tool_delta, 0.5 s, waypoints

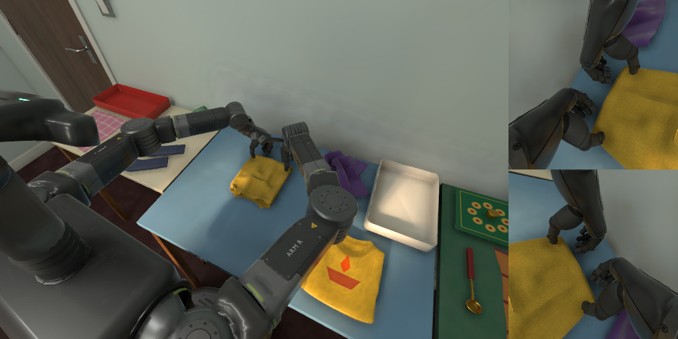R 85 691 644, 0 99 -14, 0 14 99, 43, tips 15 18 124, 21 75 126, 4 76 125, -12 76 122, -28 78 109. L -13 691 703, -12 99 -7, -87 -14 -48, 43, tips 15 -18 125, 21 -75 125, 4 -76 126, -13 -76 122, -28 -78 109. Base. Camera 725, -4 74 67, 100 5 0

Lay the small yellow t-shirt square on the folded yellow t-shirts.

R500501511500500500499t500500500i500500500m500499500r500500500l500500500 L500499511500500500499t500500500i500500500m500501500r500501500l500500500
